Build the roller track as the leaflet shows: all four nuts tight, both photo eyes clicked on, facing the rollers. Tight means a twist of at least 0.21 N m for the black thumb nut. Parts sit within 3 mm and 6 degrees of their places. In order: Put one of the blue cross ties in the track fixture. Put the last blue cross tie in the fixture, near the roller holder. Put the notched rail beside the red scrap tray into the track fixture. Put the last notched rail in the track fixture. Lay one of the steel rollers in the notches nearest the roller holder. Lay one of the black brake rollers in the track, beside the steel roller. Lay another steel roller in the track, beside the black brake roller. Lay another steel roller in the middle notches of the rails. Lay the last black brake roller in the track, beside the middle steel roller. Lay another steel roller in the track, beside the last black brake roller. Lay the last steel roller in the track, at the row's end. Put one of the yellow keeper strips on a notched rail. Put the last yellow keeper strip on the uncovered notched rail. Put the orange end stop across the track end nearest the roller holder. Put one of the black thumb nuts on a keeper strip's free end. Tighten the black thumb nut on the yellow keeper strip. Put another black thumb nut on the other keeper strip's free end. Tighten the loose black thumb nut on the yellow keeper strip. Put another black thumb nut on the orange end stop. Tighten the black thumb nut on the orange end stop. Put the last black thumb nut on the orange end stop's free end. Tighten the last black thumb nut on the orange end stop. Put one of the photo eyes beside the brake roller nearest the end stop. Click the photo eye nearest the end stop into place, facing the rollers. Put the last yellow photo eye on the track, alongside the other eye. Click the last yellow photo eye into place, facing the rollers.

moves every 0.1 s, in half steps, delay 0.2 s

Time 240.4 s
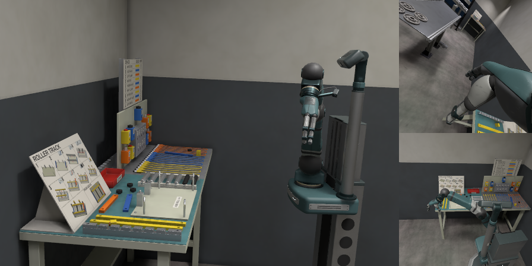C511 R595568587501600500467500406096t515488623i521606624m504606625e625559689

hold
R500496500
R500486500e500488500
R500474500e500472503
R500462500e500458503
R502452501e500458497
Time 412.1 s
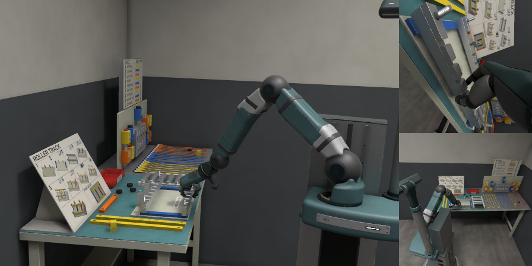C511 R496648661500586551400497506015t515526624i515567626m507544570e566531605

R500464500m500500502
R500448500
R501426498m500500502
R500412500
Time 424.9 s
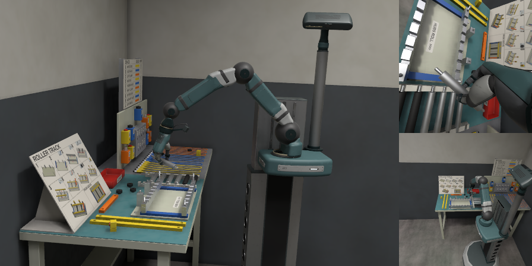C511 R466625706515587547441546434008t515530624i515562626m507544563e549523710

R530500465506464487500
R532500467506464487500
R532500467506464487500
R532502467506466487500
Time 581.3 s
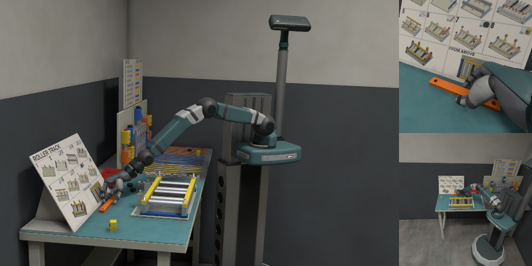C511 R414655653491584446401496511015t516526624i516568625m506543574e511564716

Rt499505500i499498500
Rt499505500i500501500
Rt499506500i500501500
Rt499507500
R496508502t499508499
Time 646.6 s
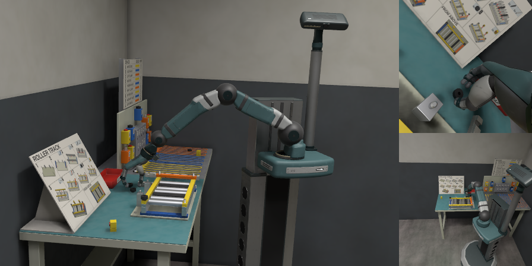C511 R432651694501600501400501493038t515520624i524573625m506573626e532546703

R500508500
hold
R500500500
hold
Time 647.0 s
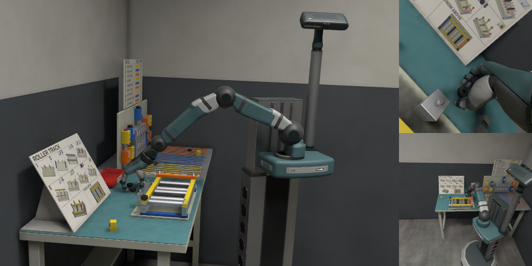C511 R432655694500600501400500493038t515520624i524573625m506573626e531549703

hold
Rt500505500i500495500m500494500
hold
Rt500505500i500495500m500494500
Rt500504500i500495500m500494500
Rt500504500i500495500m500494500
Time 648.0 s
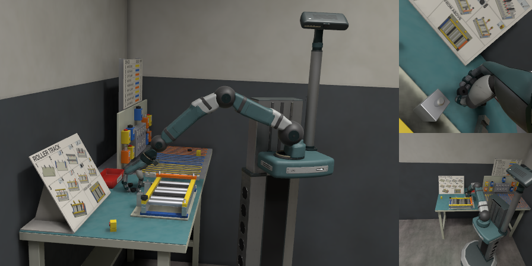C511 R432655694500600501400500493022t515526625i524563626m507564627e530549703

Rt501508499i500499499m500495499
Rt501512498i499498499m500494499
Rt501509498
Rt500509498i499497499
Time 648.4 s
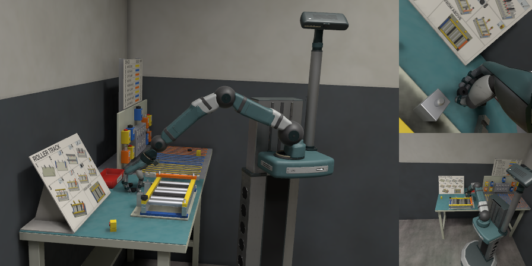C511 R432655694500600501400500493021t515526625i524561626m507563626e530549703

hold
R500498500
R500492500t500509498
R500478500m499494498
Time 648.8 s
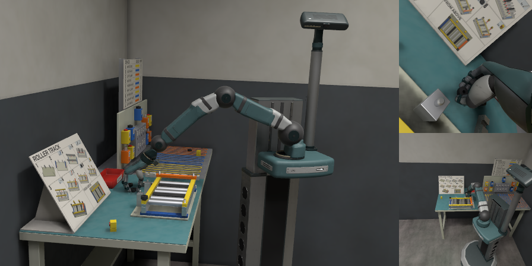C511 R432655694500600501400500493020t516527625i523561626m507563626e530549703

R500458500
R500432500t500510498
R500406500i500496499
R505398494500498500500t500510497
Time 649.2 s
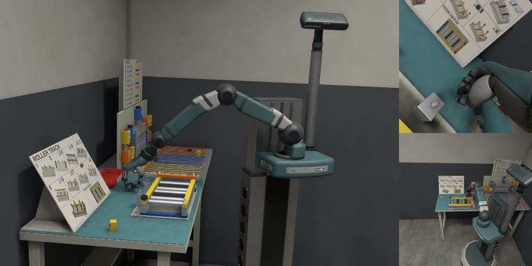C511 R432649694500600501400500493020t516527625i523561626m506563626e532547703

R517404483500496500500m500494497
R530428465500494500500
R545450447500490500500t500511497m500493497
R559474429501488498500
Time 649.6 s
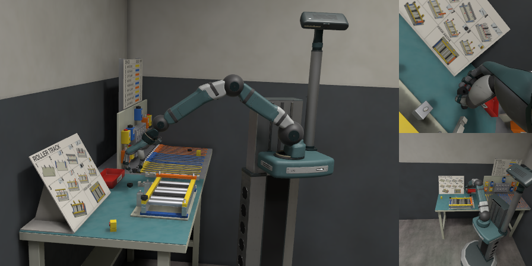C511 R434630692499600501400500492019t516527624i524560626m506563626e539536702

R567488416500484497500
R574498408500482497500
R577500408500482500500t499511497
R578500406500482500500
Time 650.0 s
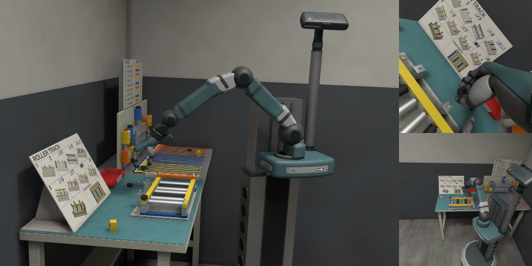C511 R446625677500600501402500482019t516527624i524560626m506563625e547527698

R576500405498480499500
R576500405500480497500
R576500405500480497500
R579500404500478500500
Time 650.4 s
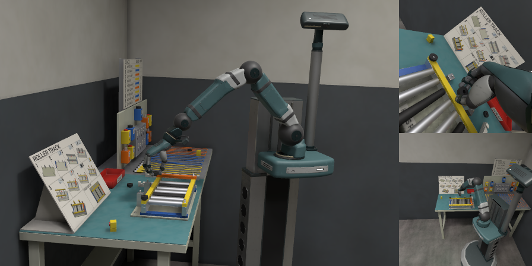C511 R462625659499600501405500469019t515527624i524560625m506563626e555521692

R577500403500478500500
R578500406498478499500
R577500403498478499500
R574506411498478499500
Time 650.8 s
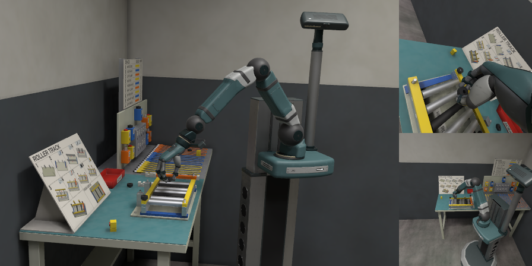C511 R477625641499600501411500455019t515527624i524560625m506563626e562517687

R564516423501482498500
R545528444500486500500
R524540470
R509538489
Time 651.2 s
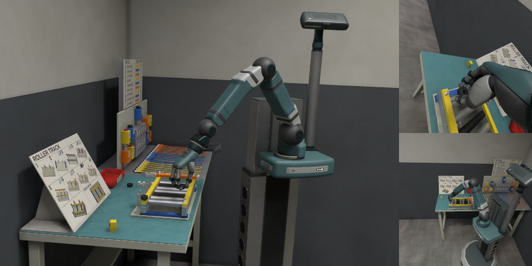C511 R491627625500600501418501443019t515527624i524560625m506563626e567516681

hold
hold
hold
hold
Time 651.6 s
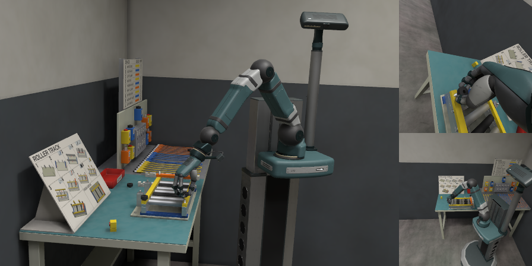C511 R492633622499600501419500441019t515527624i524560625m506563626e565519678

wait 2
R500504500
R501508498
R501512498
R501512498498502499500
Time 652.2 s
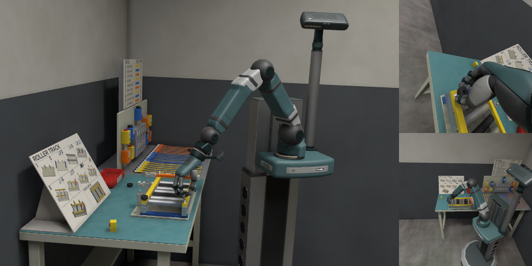C511 R492633622499600501419500441019t515527624i524560625m506563626e565519678

R500512500
R500512500500500500500
R500512500
R500516500
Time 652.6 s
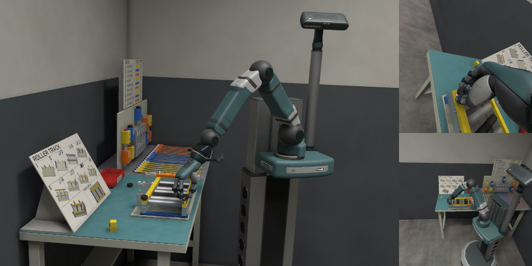C511 R493636622500600500418500442019t515527624i524560625m506563626e564520677

R500516500
R499516502
R500510500
hold
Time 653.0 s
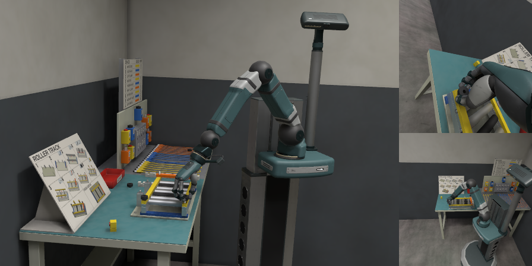C511 R492637622499600500419500442019t515527624i524560625m506563625e563521676

Rt501511498m500492497
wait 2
Rt500505499i499498499m500496498
Rt500500499i500499500m499500500
Rt500498500i500502500m500502500
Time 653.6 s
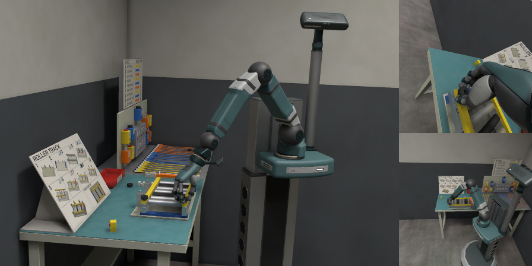C511 R492638622500600501419500442020t514527624i524560625m506564626e563521676

Rt500496500i500504500m500504500
Rt500493500i500511500m500508500
Rt500495500i500510500
Rt501499500i500506500m500504500
Rm500500499
R516498493500498500500
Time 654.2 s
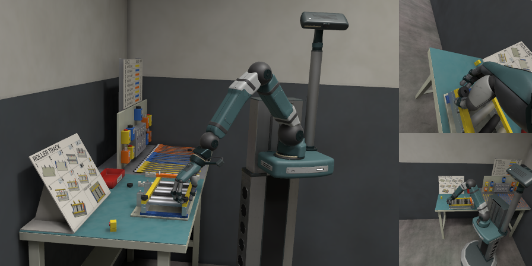C511 R493639622500600501419500442034t514521624i524569626m506571626e563521676

R543496481498494499500t500501500
R540496491
R505500522500504500500
R470502550500512500500
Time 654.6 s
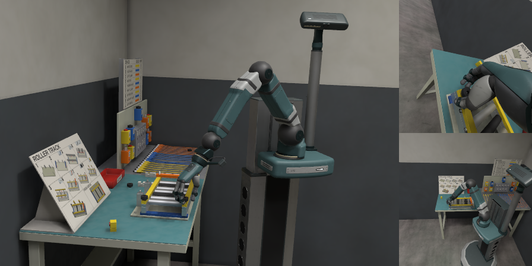C511 R496638620500600500420500440034t515522624i524571625m506571625e565520676

R458502566501516498500
R454500548501514498500m499491499
R449500503500506500500i498492499m500496500
R463500463500498500500m500499500
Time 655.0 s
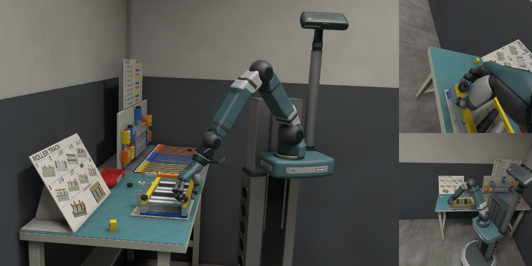C511 R493638627500600500417500445038t515522624i526578626m506573625e564519678

R494502449500492500500i500499500m500501500
R522500451500490500500
R534498451499488502500t505502500i500501500
R543500463499490502500t509507500
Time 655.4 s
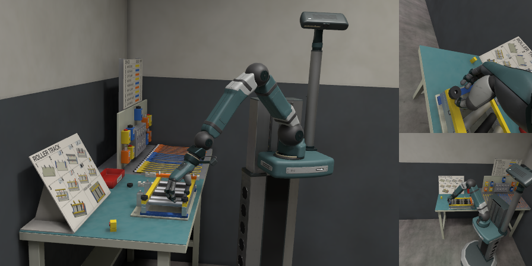C511 R487638623501600500416501445035t511521624i524570625m506570625e561523676

R555500493500492500500t508510500
R544500528500500500500t503505500
R508498550500508500500t499500500
R472500557500514500500
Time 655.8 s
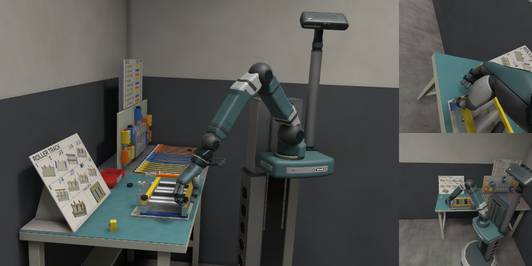C511 R496638617500600500421500439033t516523624i524571625m506571625e564521674

R458504566501516498500
R454502548501512498500m499491498
R448502504i498493499
R460500463500498500500i499495499m500499500
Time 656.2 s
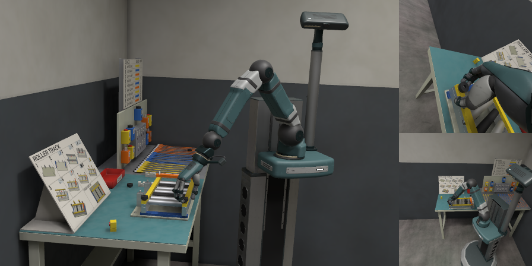C511 R494638626500600500417500445038t516523624i525577626m506574626e564519678

R494502449500492500500i500499500m500501500
R524498450499488502500
R536498449499488502500m500501500
R541500461500490500500t508506500
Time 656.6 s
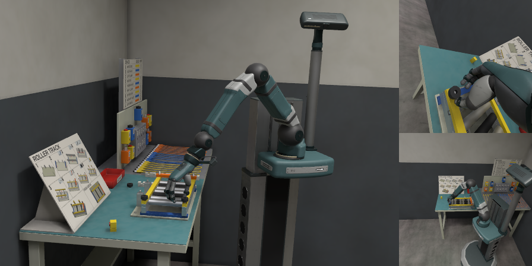C511 R487639623501600500416501445034t512521624i524570625m506570625e560523676

R555500493500494500500t508509499
R546500529500500500500t503504500
R508498550500508500500t500501500
R471500556500514500500t498499500
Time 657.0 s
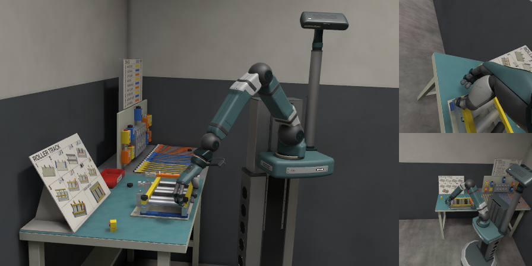C511 R496639617500600500421500439034t516522624i524571625m506571625e564521674

R456504565501516498500
R454502548501512498500m498491499
R449500503i498493499
R463500463500498500500i499495499m500499500
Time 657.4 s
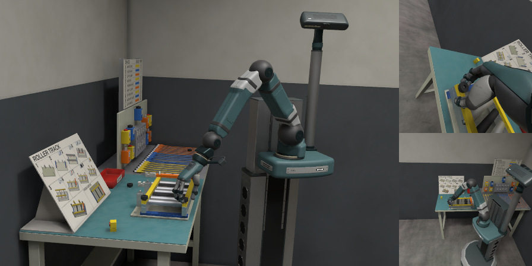C511 R493638626500600500417500445038t515523624i525577626m507574626e564519678

R494502449500492500500i500499500
R523500452499490502500m500501500
R534498451499488502500m500501500
R543500463500490500500t508506500
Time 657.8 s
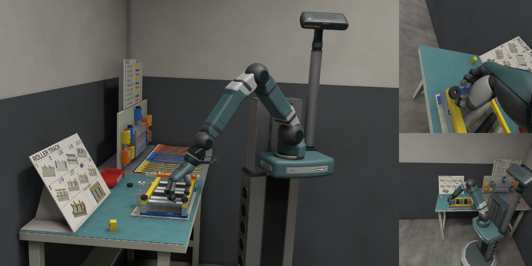C511 R487639623501600500417501445034t511521624i524570625m506570625e560523676

R556500491500492500500t508510500
R546500526500500500500t503505500
R508498550500508500500t500501500
R471500559500514500500t498499500
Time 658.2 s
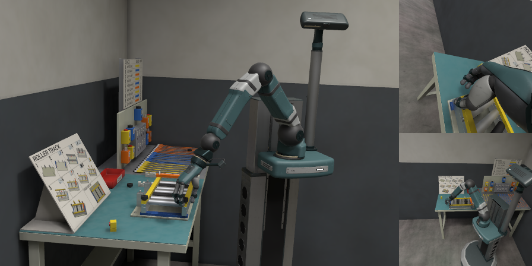C511 R496639617500600500421500439034t516522624i524571625m506571625e564521674

R456504565501516498500m499495499
R454502548501514498500t499499500m499491498
R448502504500506500500i498493499
R462500464500498500500i499495499m500499500
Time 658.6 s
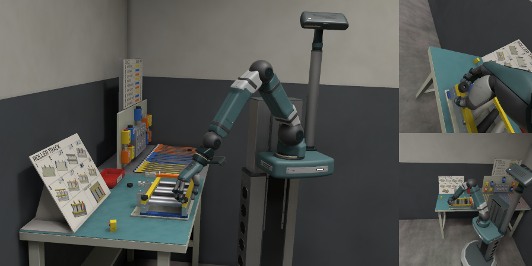C511 R494638626500600500417500445037t515523624i526577626m507574626e564519678

R494502449500492500500i500499500m500501500
R523498449500488500500
R536498449499488502500i500501500m500501500
R543500463499490502500t508506500
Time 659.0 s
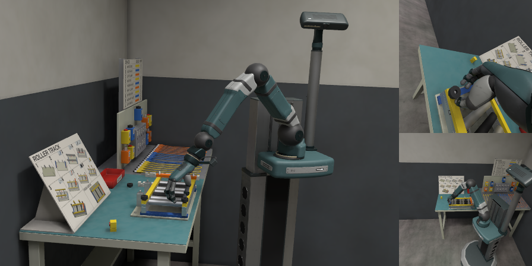C511 R487639623501600500416501445034t511521624i524570625m506570625e560523676

R555500493500494500500t508510500
R546500526500500500500t503505500
R508498550500508500500t500501500
R471500559500514500500
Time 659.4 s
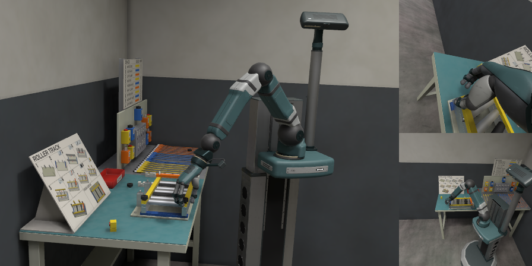C511 R496639617500600500421500439034t516522624i524571625m507571625e564521674

R458502566501516498500t499499500
R455502546501512498500t499499500m498491499
R449502503i498492500
R460502463500498500500i499495500m500499500
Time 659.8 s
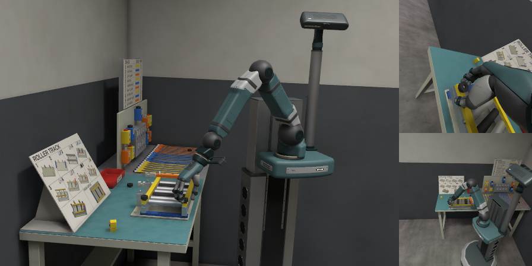C511 R494639627500600500417499445038t516523624i525578626m507574626e564519678

R493502448500492500500i500499500
R523498452500488500500
R536498449499488502500m500501500
R543498463499490502500t509506500
